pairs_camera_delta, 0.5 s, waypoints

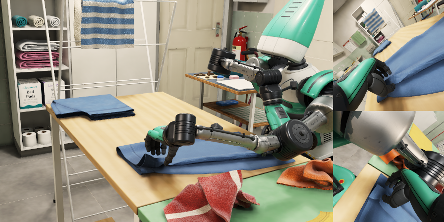R 350 114 1168, -13 87 48, 42 49 -77, 27, tips 14 25 124, 22 67 125, 4 68 125, -12 67 121, -29 69 109. L -7 132 1073, -17 78 60, 31 62 -72, 28, tips 15 -24 124, 21 -68 125, 4 -68 125, -12 -67 121, -28 -69 109. Base. Camera 478, 3 -96 -29

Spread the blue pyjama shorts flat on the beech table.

R: position x=-3 y=-57 z=-8 rotation rx=-10.2 ry=+1.0 rz=-4.8 grip=+12 thumb thumb_x=+1 thumb_y=-5 thumb_z=+0 index index_x=+0 index_y=+6 index_z=+0 middle middle_x=+0 middle_y=+6 middle_z=+0 ring ring_x=+0 ring_y=+7 ring_z=+0 little little_x=+1 little_y=+7 little_z=+0 | L: position x=+6 y=-52 z=-22 rotation rx=-5.8 ry=-5.8 rz=-4.7 grip=+11 thumb thumb_x=+0 thumb_y=+5 thumb_z=+0 index index_x=+0 index_y=-6 index_z=+0 middle middle_x=+0 middle_y=-6 middle_z=+0 ring ring_x=+0 ring_y=-8 ring_z=+0 little little_x=+0 little_y=-7 little_z=+0 | base forward=+0 left=+0 turn_left=+0.0
